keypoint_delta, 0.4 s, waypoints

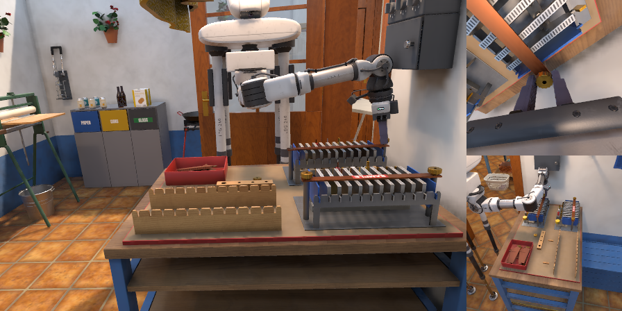R 460 249 942, 16 99 -2, 43 -6 90, 26. Base. Camera 391, -1 29 96, 100 5 0

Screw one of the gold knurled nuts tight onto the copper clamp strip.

R499501498494502489507500516 B500500500
